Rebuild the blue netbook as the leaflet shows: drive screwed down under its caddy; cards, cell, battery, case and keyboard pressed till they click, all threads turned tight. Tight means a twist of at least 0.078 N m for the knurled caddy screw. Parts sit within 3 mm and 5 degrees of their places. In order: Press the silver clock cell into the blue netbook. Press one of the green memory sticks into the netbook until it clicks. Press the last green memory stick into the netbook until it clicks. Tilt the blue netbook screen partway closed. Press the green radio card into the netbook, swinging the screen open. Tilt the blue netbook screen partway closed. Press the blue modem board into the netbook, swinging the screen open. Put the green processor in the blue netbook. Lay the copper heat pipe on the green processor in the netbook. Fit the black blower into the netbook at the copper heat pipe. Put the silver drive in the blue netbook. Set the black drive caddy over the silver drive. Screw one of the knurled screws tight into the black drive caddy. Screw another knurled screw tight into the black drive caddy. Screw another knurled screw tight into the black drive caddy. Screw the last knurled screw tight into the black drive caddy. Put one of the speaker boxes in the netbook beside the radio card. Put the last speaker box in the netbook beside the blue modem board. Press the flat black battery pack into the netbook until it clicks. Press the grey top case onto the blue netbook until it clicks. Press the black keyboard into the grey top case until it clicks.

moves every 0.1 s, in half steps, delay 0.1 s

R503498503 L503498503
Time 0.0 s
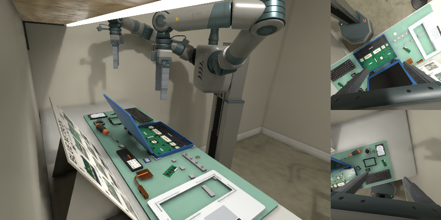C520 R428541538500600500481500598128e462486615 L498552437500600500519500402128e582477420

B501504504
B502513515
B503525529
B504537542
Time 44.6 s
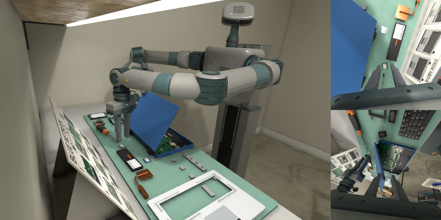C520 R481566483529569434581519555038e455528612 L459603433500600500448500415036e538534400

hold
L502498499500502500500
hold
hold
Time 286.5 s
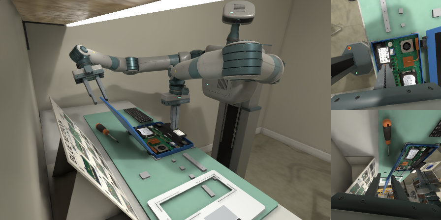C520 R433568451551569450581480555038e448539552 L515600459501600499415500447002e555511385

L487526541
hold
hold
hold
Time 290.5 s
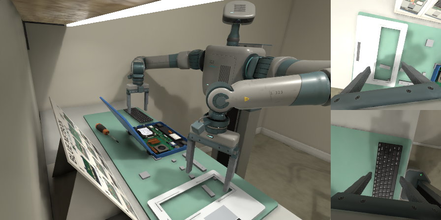C520 R462607529499600500582500557102e457541613 L539600366500600501422499563113e621516362

R501498502 L532530382498544501500
L525538415498532501500
L514532455
L504516482496508499500
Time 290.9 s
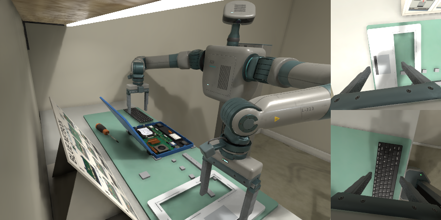C520 R462607529500600500582500557102e457542613 L545606347500600501440499580113e627520362

hold
hold
L501498502
hold
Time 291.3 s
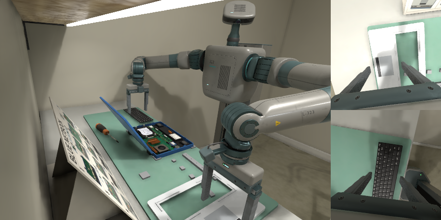C520 R462607529500600500582500557102e457542613 L545607345500600500442500581113e626521362

hold
hold
R501500502 L499498504
hold
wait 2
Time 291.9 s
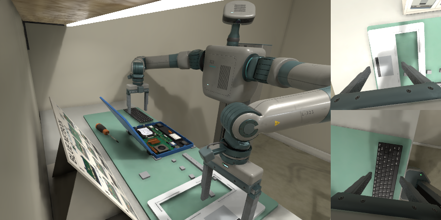C520 R462607529500600500582500557102e457542613 L545607346500600500442500581113e626521362

R501498502 L499512503e489500500
L498526501e485506499
L498532501e485510499
L498530501e489510500
L501518502
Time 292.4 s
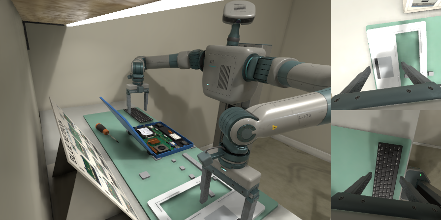C520 R462607529500600500582500557102e457541614 L544611346500600500442500581113e625521362

hold
hold
hold
L501498502501502502460
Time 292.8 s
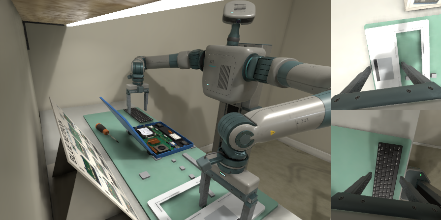C520 R462607529500600500582500557102e457541614 L544613346500600500442500581113e624522362

L501498502501502502460
L501498502500500500460
L501498502500500500490
L501498502500500500490
L501498502500500500490
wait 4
L503476501
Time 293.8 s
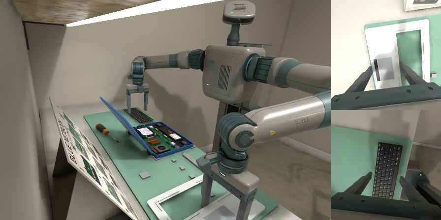C520 R462607529500600500582500557102e457541614 L544614346500600500442500582097e624522362

L502454506500498500500
L497434529500488500500
L495428559500474500500
L492440596500458500500
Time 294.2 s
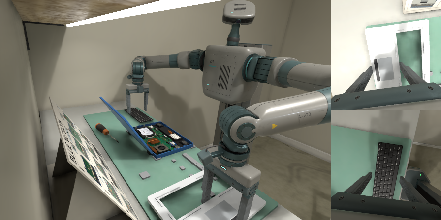C520 R462607529500600500582500557102e457541614 L544608347500600500441500580097e626520362

L491458624502444499500e496476501
L491478643502436499500e481484500
L490488650503432501500e468486501
L490496652503430501500e458492500
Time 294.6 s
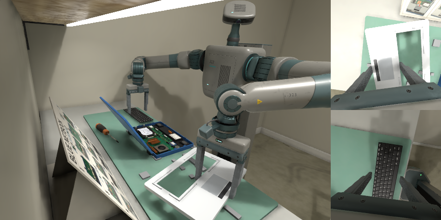C520 R462607529500600500582500557102e457542614 L542600365500600499419501559097e626516362

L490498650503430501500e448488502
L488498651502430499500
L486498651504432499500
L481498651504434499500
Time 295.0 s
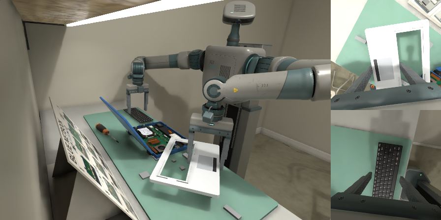C520 R462607529500600500582500557102e457542613 L540599394500600499401500515097e614514362

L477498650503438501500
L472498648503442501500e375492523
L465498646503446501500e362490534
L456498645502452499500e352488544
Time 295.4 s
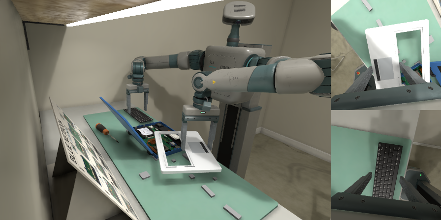C520 R462607529500600500582500557102e457542613 L536599417500600499402500482097e600513364

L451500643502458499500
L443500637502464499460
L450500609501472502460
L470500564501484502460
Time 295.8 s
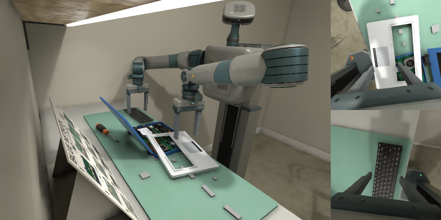C520 R461607529500600500582500557102e457542613 L527599441501600499410500456075e573511374

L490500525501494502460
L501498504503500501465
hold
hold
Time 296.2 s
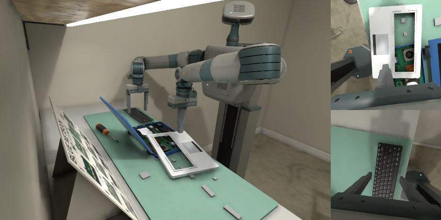C520 R461607529500600500582500557102e457542613 L523600449500600499413500450000e564512379

hold
L514496480500504500540
L528496454500506500540
L548500419500512500540
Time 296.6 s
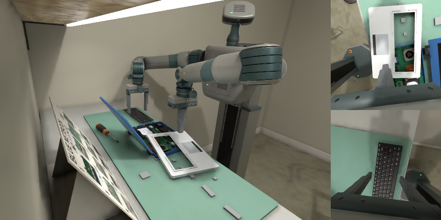C520 R461607529500600500582500557102e457542614 L523599449500600500413500451000e565512378

L560506400500516500540
L554518408500514500540
L542528434500510500540
L524524466500506500533
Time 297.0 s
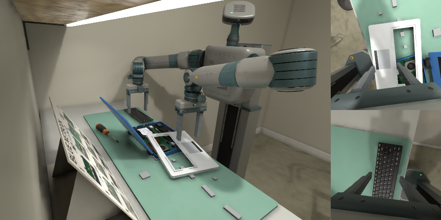C520 R462607529500600500582500557102e457542614 L532600434500600500409500458080e583514369

L510512486
hold
hold
hold
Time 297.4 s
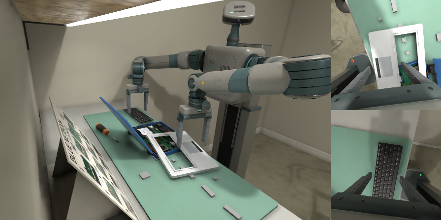C520 R461607529500600500582500557102e457542614 L534604430500600501408500460113e589516367

L502514499503498508500e513506495
L504530499505498515500e534524488
L504538499
L502534499
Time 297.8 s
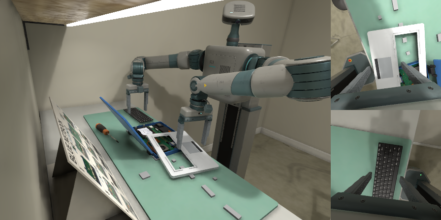C520 R461607529500600500582500557102e457542614 L535607429495600502409496459113e591517366

L500520500
hold
hold
L503500501
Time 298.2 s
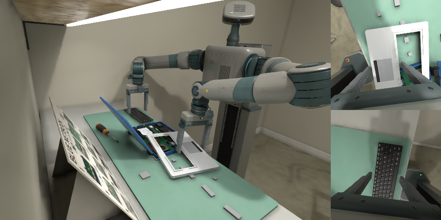C520 R461607529500600500582500557102e457542614 L534610429494600503409495459113e592521365

L503500501501500502460
L503500501501500502460
L502498499500500500460
L502498499500500500490
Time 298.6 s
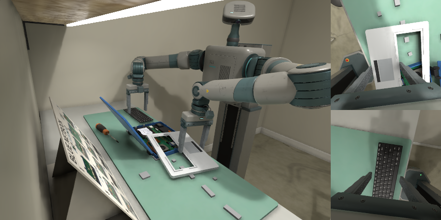C520 R461607529500600500582500557102e457542614 L535611429493600503409495459097e593521365

L500498500500500500490
L501498502500500500490
hold
L503498501
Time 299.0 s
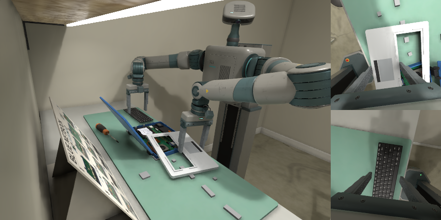C520 R461607529500600500582500557102e457542614 L534611429493600503409495459097e592521365

hold
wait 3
L503480501499500496500
L504464505495498493500
L494450519495496491500
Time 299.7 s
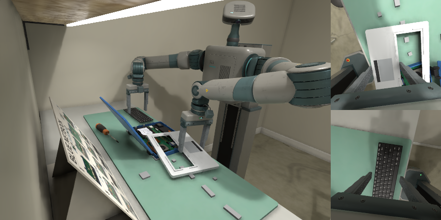C520 R462607529500600500582500557102e457542614 L535609429495600503409496459097e592521366

L485452535494492489500
L469464556495490493500
L459482570499490496500e403484543
L452494579500490500500e402492546
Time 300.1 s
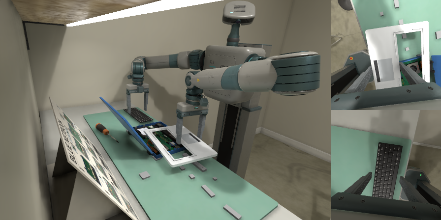C520 R461607529500600500582500557102e457542614 L531602436500600499411500455097e582515369

L450498581501488502500
L450498581501488502500
L450498581501488502500
L450500581501490502500
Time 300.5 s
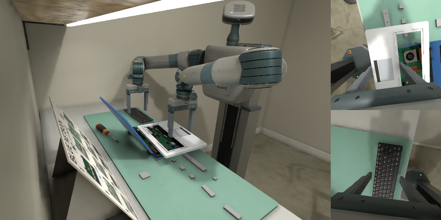C520 R461607529500600500582500557102e457541613 L522602450500600499414500449097e565514378

L452502579501490502500
L461516565501492502500
L472528546
L486526526
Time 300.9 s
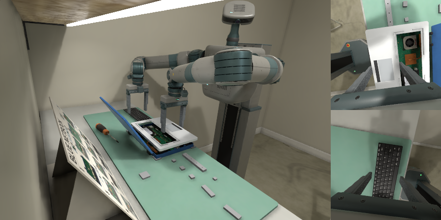C520 R461607529500600500582500557102e457541614 L514604462500600499417500444097e551515388

hold
hold
hold
hold
hold
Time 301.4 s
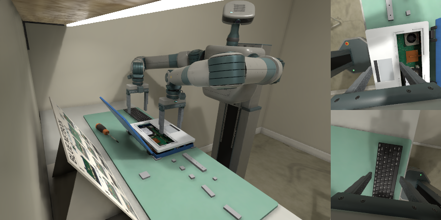C520 R461607529500600500582500557102e457541613 L512607465500600499417499444097e547518391

hold
L503498497500498500500
Le502496499
hold
hold
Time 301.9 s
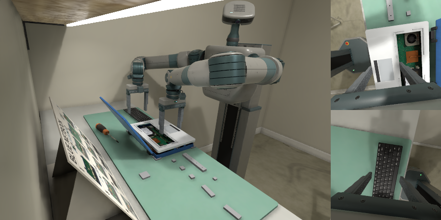C520 R461607529500600500582500557102e457542614 L512607464500600499418500443097e548518390

hold
hold
R504508499 L496504495500502500500
R504516501 L490512491
R504522501 L490518491
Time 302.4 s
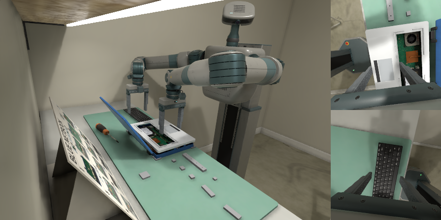C520 R461608529500600500582500557102e457542614 L512607464500600499418500443097e548518391

R502520499 L494520494501500502500
R502514499 L499520498
L502520499
R502502499 L502522499
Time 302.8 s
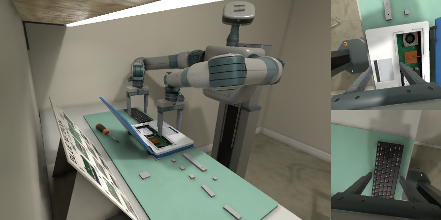C520 R462611529500600500582500557102e458544613 L511609463499600499417499444097e548520390

R499500498500500500460 L502520499
R500500500500500500460 L502510499
R500498500500500500460 L502500499
R502498499500500500490 L502498499
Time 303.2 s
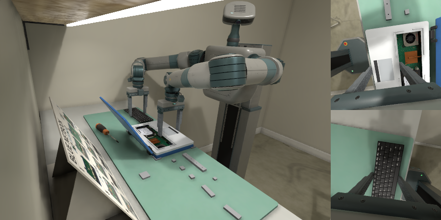C520 R462612529500600500582500557089e458544613 L511609463499600499417499444097e547520390

R502498499500500500490
R502498499500500500490
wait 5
R504498499
hold
R506498498
